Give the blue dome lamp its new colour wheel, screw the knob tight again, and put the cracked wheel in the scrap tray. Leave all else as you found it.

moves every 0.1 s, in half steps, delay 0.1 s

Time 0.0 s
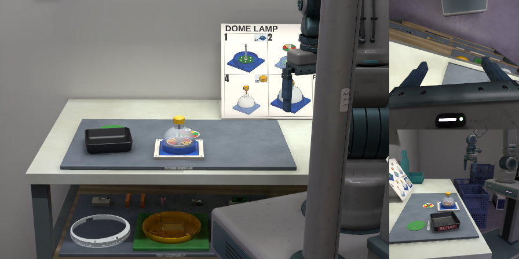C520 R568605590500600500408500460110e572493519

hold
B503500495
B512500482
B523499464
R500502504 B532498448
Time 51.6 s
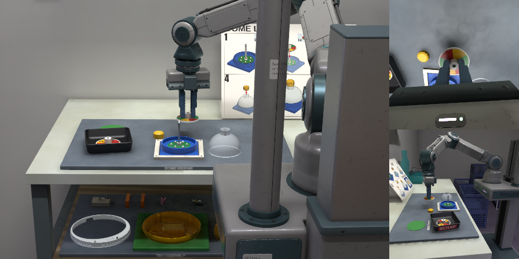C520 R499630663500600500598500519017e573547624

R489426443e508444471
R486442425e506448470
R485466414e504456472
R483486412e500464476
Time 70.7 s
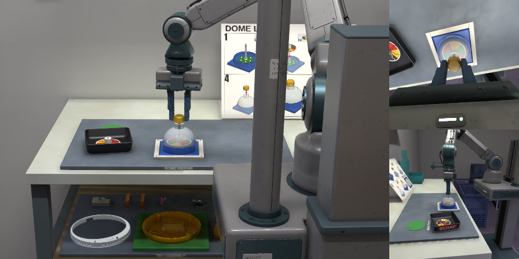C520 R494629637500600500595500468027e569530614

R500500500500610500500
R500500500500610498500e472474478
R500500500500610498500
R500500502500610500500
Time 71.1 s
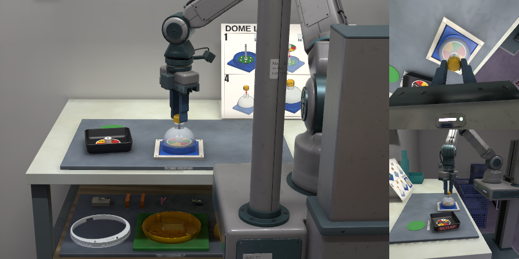C520 R493629637500600500540500408027e563524608

R500500502500610498500
R500500502500610498500
R500502500502610500500e474482476
R500502500500610500500
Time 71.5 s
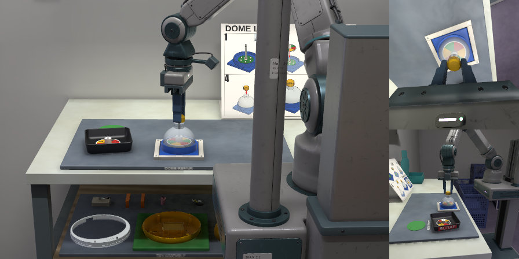C520 R493629637500600500450500414027e556519603

R500500500500610500500
R500500500500610500500
R500500500500610500500
R500500502500610500500
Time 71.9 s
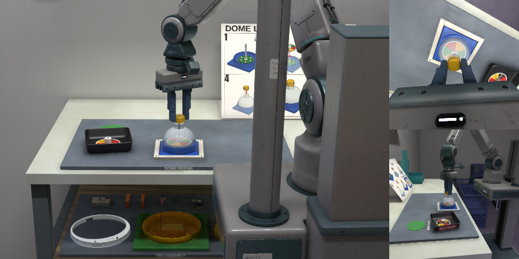C520 R493629637499600500402499479027e549516597

R502500500500610500500
R502500500500610500500e476492480
R502500500500610500500
R502500500500610500500
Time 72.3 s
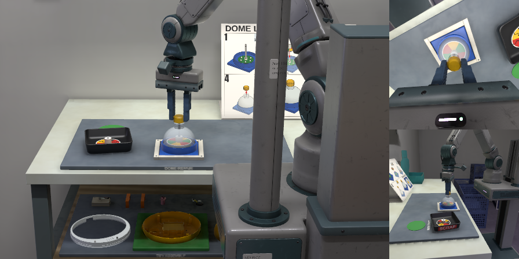C520 R493629637499600500413499550027e544514592

R500500500500610498500
R500500500500610498500
R500500500500610500500
R500502500500610500500e478498480
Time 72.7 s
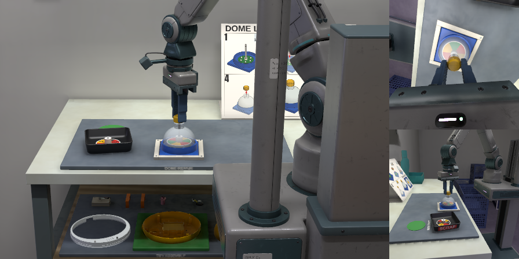C520 R493629637499600500479500598027e537513587

R500500500500610498500
R500500500500606500500
R500500498500580500500
R502500498500550500500
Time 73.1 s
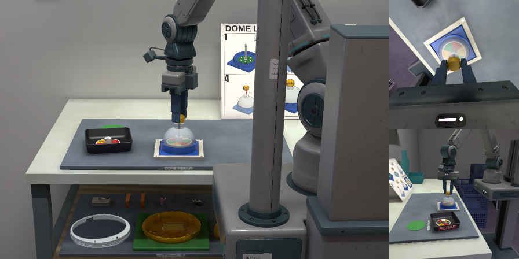C520 R493629637499600500551500586027e532513583

R500500500500524500500
hold
hold
R502500500500500500511
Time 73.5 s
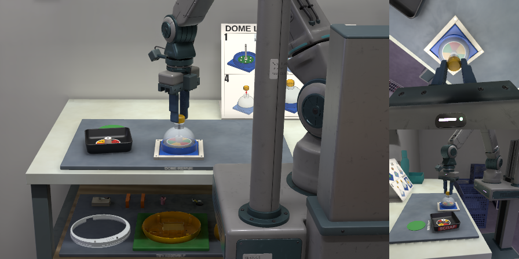C520 R493629637499600500560500580027e531513582

hold
R500500500
hold
R500500500500496500500
R500500500500484500500
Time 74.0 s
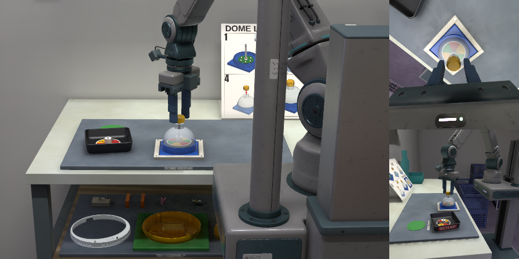C520 R493629637500600500559500581038e531513582

R500500500500466500500
R500500500500432500500
R500500500500404500500
R502500500500392500500e532500525
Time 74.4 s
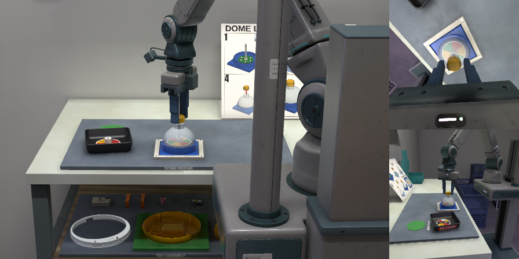C520 R493630637500600500525500597038e534513585

R500500500500390500500
R500500500500390500500
R500500500500390500500
R502500500500390500500
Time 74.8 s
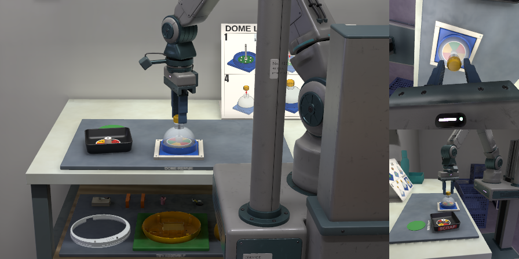C520 R493630637500600501445499584038e541513590

R502500500500390500500
R500500500498390500500
R500500500498390500500e532512529
R500500500500390500500
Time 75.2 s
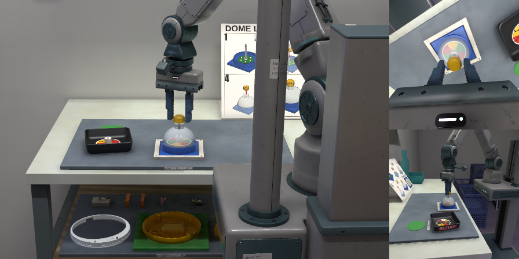C520 R493630637500600500401500515038e547515595

R500500500500390500500
R500500498500390500500
R500500500500390500500e532514527
R502500500500390500500
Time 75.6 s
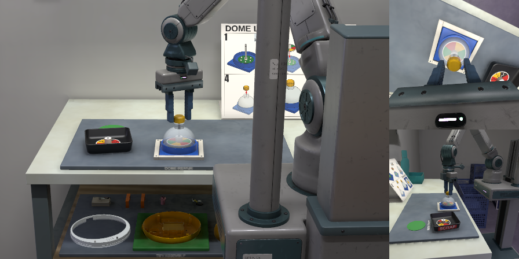C520 R493629637500600500429500429038e553517600

R500500502500392500500
R500500500500390500500
R500500500500390500500
R500500500500390500500e532526531
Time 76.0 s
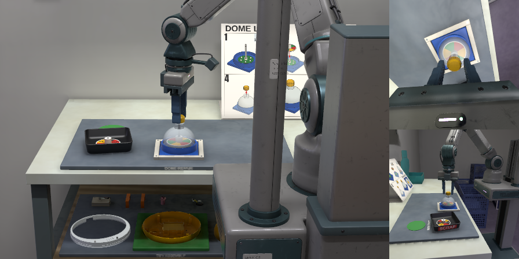C520 R493629637500600500495500400038e560521606

R500500500500390500500
R502502500500390500500
R502502500500390500500
R500500500500390500500
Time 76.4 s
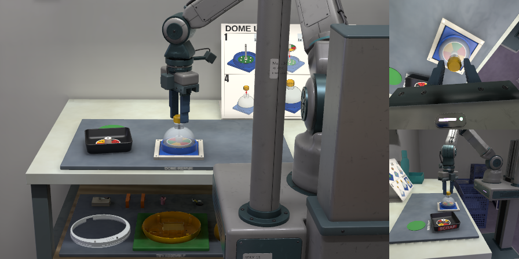C520 R494630638500600500571500429038e566527612

R500500500500390500500e528534526
R500500500500390500500
R500500500500390500500
R498500498500390500500
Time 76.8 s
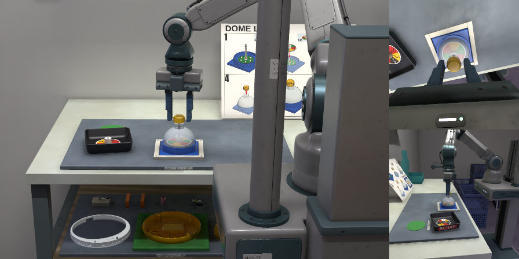C520 R494630638500600500600500505038e571534617

R500500498500390500500e522538524
R500500500500390500500
R502500500500396500500
R500500500500420500500
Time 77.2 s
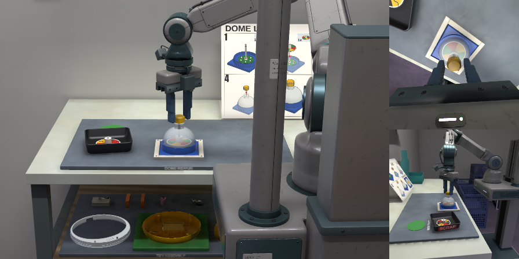C520 R494630638500600500557500582038e576542621

R500500500500450500500
R500500500500476500500
hold
hold
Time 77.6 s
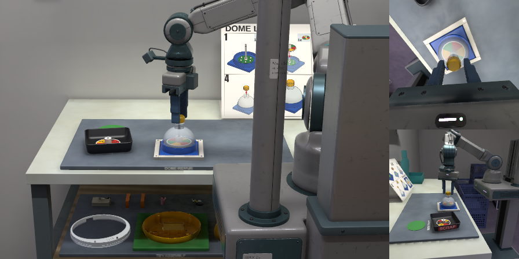C520 R494630637500600500535500594038e576543622

hold
R500500500500502500462
hold
R500500500500500500500
hold
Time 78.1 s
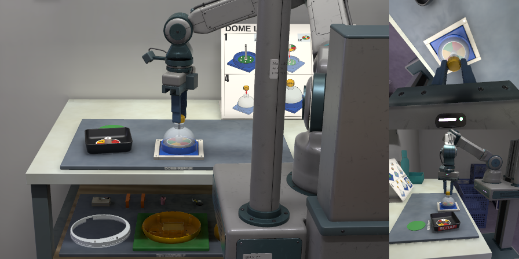C520 R494630637500600500536500593026e576543622

R500500500500508500500e502504502
R500500500500524500500
R500500500500550500500
R500500500500584500500
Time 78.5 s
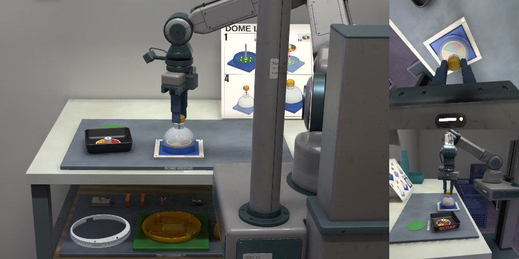C520 R494630637500600500554500584026e576542622

R500500500500604500500e485470483
R500500500500608500500
R500500500500610500500
R500500500500610500500
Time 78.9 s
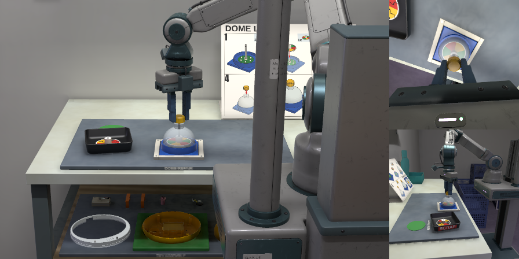C520 R494630637500600500598500520026e572535617

R500500500500610500500e480468478
R500500500500610500500
R500500500500610500500
R500500500500612500500
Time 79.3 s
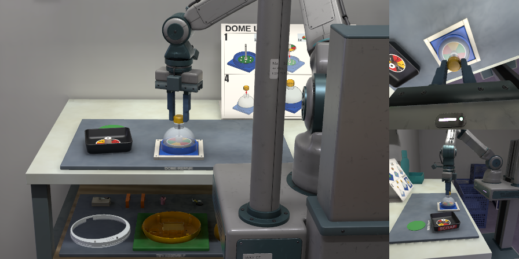C520 R493630637500600500586500449026e566528612

R500500500500610500500e476474476
R500500500500610500500
R500500500500610500500
R500500502500610500500
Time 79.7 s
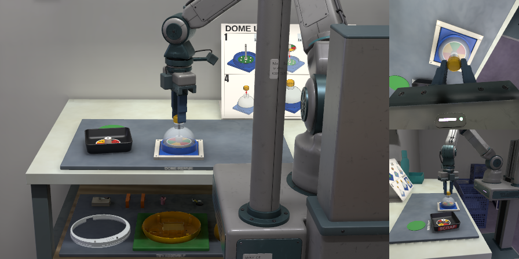C520 R493630637500600500510500400026e560522606

R500500502500610500500e472482476
R500500502500610500500
R500500502500610500500
R500500502500610498500
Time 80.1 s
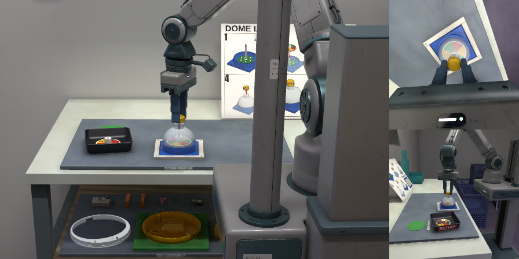C520 R493630638499600500441499419026e554518601

R500500502500610498500e472486478
R500500500502610500500
R502500500502610500500
R500500500500610500500
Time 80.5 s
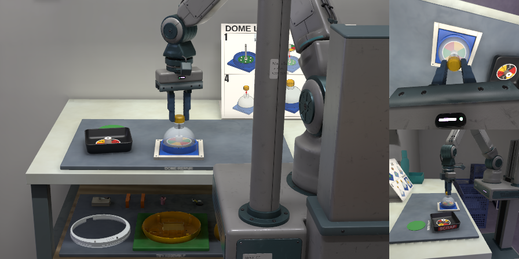C520 R493630638499600500401499490026e547515595

R500500500500610500500
R500500500500610500500e476494480
R500500500500610500500
R502500500500610500500
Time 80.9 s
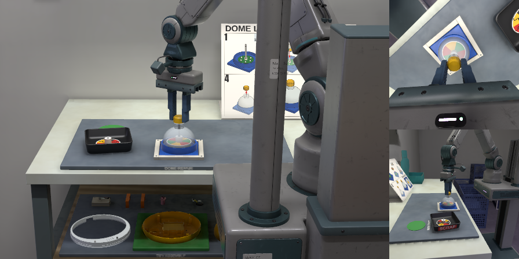C520 R493630637499600500433499574026e541514591

R500500500500610500500
R500500500500610500500
R500500500500610500500
R500500500500610500500e477500482
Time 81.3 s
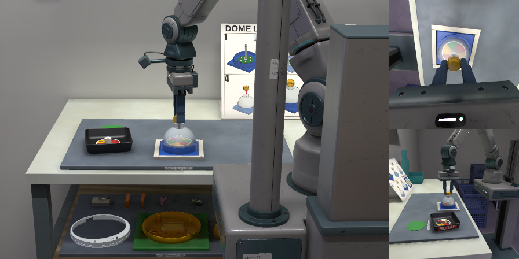C520 R493630637499600500500500600026e535513585

R500500500500594500500
R500500500500566500500
R500500500500536500500
R500500500500514500500
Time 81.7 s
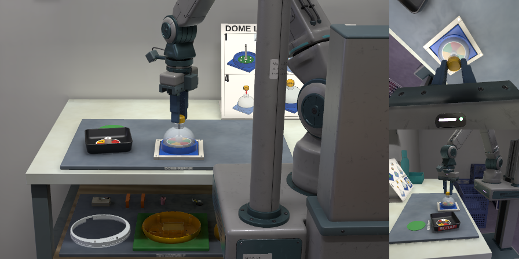C520 R493630637500600500557500582026e532513583

hold
hold
R500500500500500500511
hold
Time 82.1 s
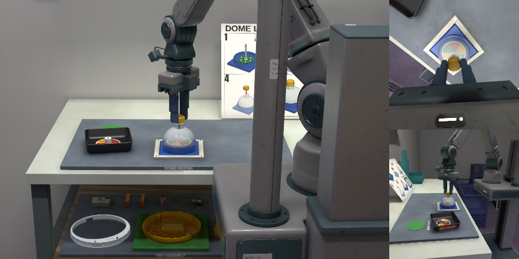C520 R493630637500600500560500580027e531513583

hold
hold
R502500500500496500500
R502500500500484500500
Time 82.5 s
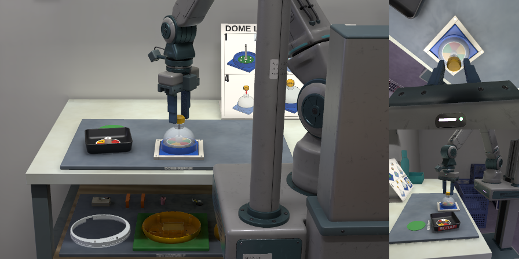C520 R493630637500600500559500581037e532513583

R500500500500464500500
R500500500500432500500
R500498500500404500500
R500498500500392502500
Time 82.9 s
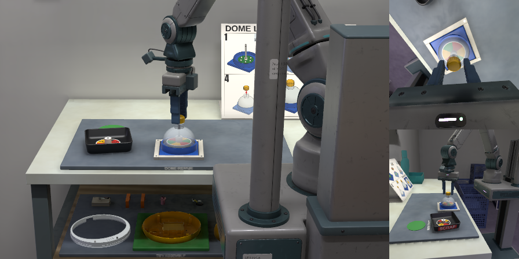C520 R493630637500600500515500599037e535513585

R500500500500390500500
R500500500500390500500e530504525
R500500500500390500500
R502500500500390500500
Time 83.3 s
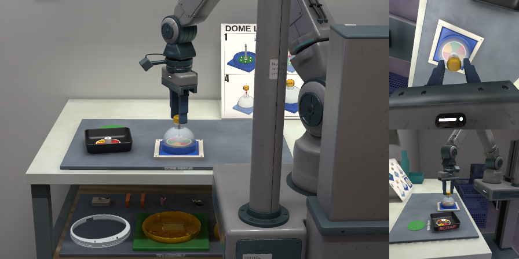C520 R493630638499600501437499577037e541513590

R500500498498390500500
R500500500498390500500
R500500502500390500500e532508527
R500500500500390500500
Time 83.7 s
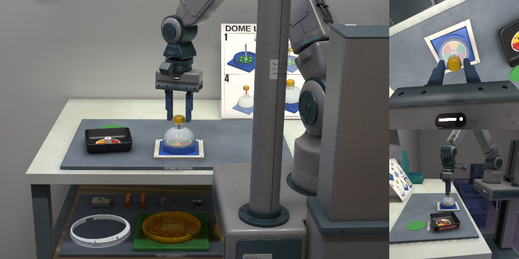C520 R493630638500600500400500494037e547515595

R500500498500392500500
R500500500500392500500
R502500500500390500500
R502500500500390500500
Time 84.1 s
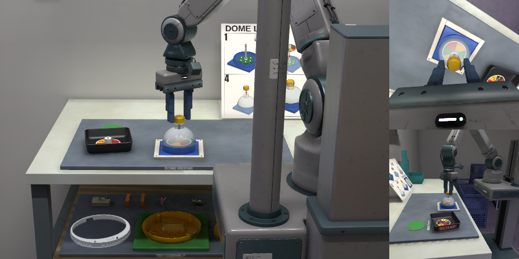C520 R493630637500600500429500430037e553517600

R500500500500390500500e534520529
R500500500500390500500
R502500500500390500500
R500500498500390500500
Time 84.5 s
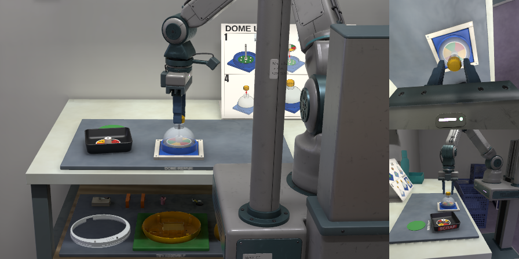C520 R494630637500600500515500401037e560522606

R498502500500390500500
R500502502500390500500e530532531
R500500500500390500500
R502500500500390500500
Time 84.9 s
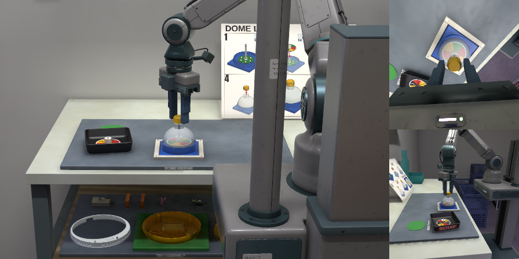C520 R494630638500600500584500445037e566528612

R500500498500390500500
R500500500500390500500e526536526
R500500500500390500500
R500500500500390500500
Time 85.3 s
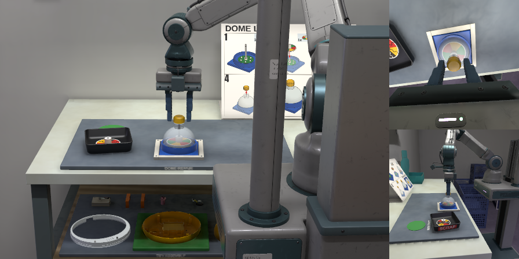C520 R494630638500600500599500515037e572535618

R500500500500390500500
R500500500500390500500e520538522
R500500500500396500500
R500500500500420500500
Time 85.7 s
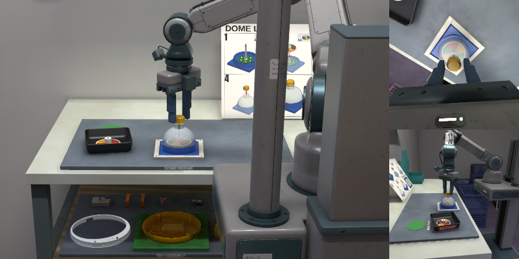C520 R494630638500600500557500582037e576543622

R500500498500450500500
R500502500500476500500
R500500500
hold
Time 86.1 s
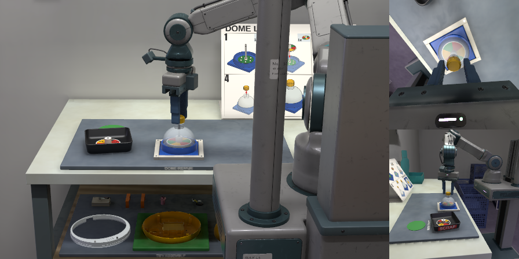C520 R494630637500600500536500593037e577544623

hold
R500500500500500500462
hold
hold
hold
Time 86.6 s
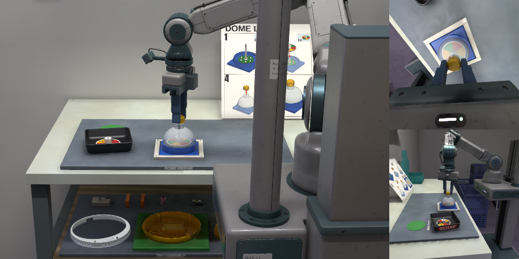C520 R494630637500600500536500593027e576544623

R500500500500504500500
R500500500500516500500
R500500500500536500500
R500500500500568500500e495484492
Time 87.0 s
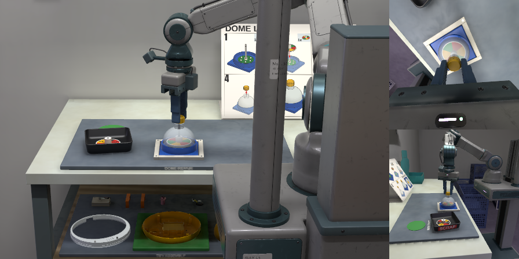C520 R494630637500600500548500588027e576543622

R500500500500596500500
R500500500500606500500
R500500500500610500500
R500500500500610500500e482468480
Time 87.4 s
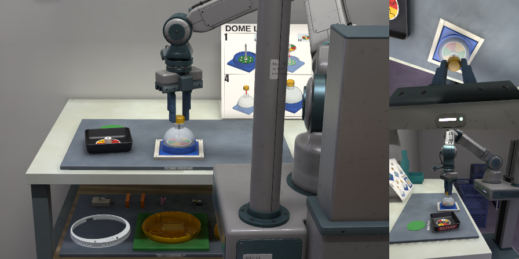C520 R494630637500600500596500530027e572536618

R500500500500610500500
R500500500500610500500
R500500500500610500500e476468476
R500500500500610500500
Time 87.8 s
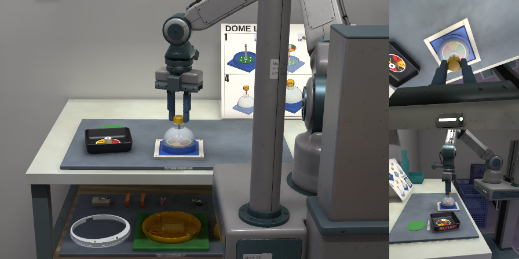C520 R493630637499600500580500440027e568529613

R500500500500610498500
R500500500500610498500e472474476
R502500500500610498500
R502500500500610500500
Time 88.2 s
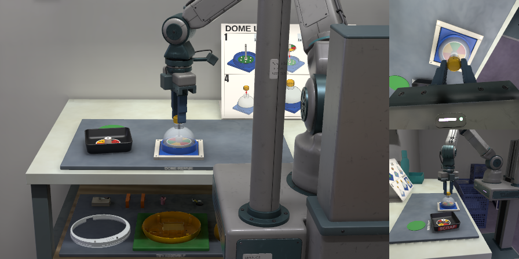C520 R493630637499600500520500402027e561523608

R500500500500610498500
R500500500500610498500e470482475
R500500500500612500500
R500500500500610500500
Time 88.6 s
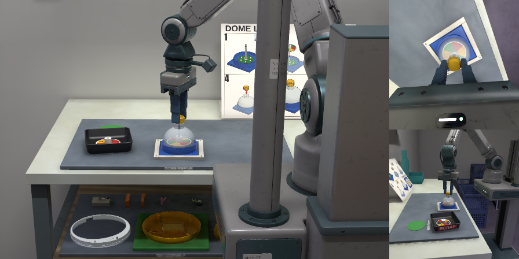C520 R493630637499600500432500426027e555519602

R500500500500610500500
R500500500500610500500
R500500500500610500500
R500500500500610500500e476490480
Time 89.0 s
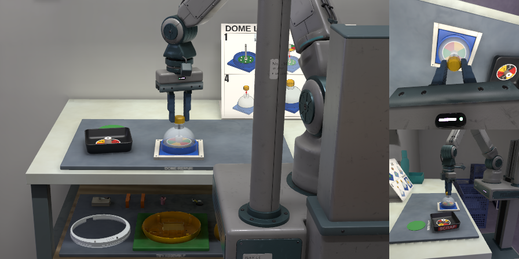C520 R493630637499600500400499490027e548515596

R500500500500610500500
R500500500500610500500
R500500500500610500500
R500500500500610500500
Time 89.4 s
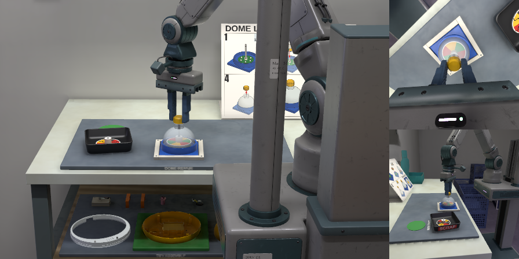C520 R493630637499600500426499567027e542514591

R500500500500610500500
R500500500500610500500e477498482
R500500500500610500500
R500500500500610500500
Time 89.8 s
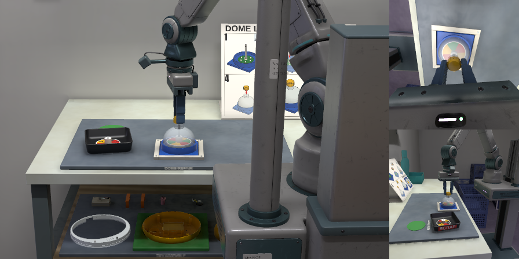C520 R493630637499600500500500600027e537513587

R500500500500606500500
R500500500500580500500
R500500500500550500500
R500500500498524500500
